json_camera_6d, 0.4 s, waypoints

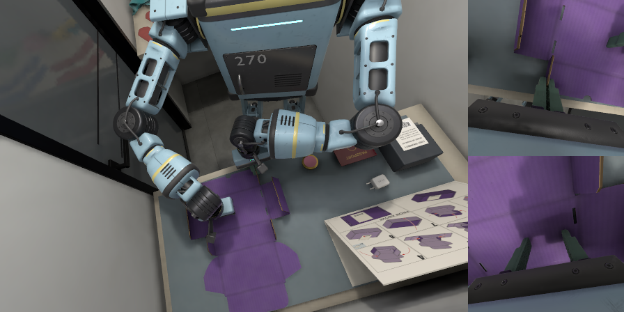R -38 205 774, 20 38 90, -96 27 10, 58. L 77 52 766, 24 56 79, -95 29 8, 3. Base. Camera 798, -19 -38 -91
{"right": {"position": [-0.038, 0.205, 0.774], "rotation": [0.205, 0.885, -0.418, -0.959, 0.267, 0.096], "gripper": 0.058}, "left": {"position": [0.077, 0.052, 0.766], "rotation": [0.182, 0.775, -0.606, -0.955, 0.287, 0.080], "gripper": 0.003}, "base": [0.000, 0.000, 0.000]}

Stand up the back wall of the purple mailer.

{"right": {"position": [-0.036, 0.209, 0.788], "rotation": [0.230, 0.877, -0.421, -0.952, 0.293, 0.090], "gripper": 0.058}, "left": {"position": [0.085, 0.090, 0.734], "rotation": [0.231, 0.867, -0.441, -0.953, 0.293, 0.077], "gripper": 0.018}, "base": [0.000, 0.000, 0.000]}
